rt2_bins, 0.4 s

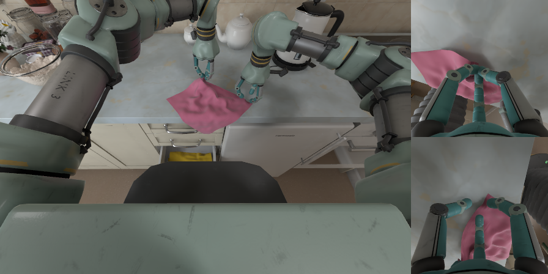R 542 -176 939, 3 -2 -100, -81 58 -4, 33, tips 0 -25 146, 21 12 147, -22 12 147. L 622 -4 972, 0 0 -100, 86 -51 0, 0, tips 0 3 147, 7 -3 147, -6 -5 146. Base. Head 0 60. Camera 94 -2 1385, 50 0 -87, 0 -100 0

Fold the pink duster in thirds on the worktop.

0 128 127 115 130 128 126 195 128 128 128 128 128 128 128 128 128 128 128 128 128 128 128 160 128 128 128 128 128 128 128 128 128 128 128 128 128 128
